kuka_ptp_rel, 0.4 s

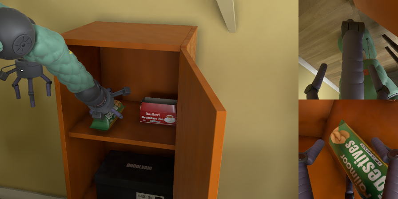R joints 21 -22 91 59 -56 -7 -123, 614 -323 50, 80 1 -60, -28 -87 -40, 92. L joints -34 36 13 87 -20 57 46, 485 -95 112, 0 0 -100, 0 -100 0, 102. Torso joints 23. Camera -387 -696 521, 90 20 -38, 22 -97 1

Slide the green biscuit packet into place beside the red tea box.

R: PTP_REL {A1 0.01, A2 0.08, A3 -0.16, A4 0.16, A5 -0.10, A6 -0.03, A7 0.09}
R: GRIP(73.9)
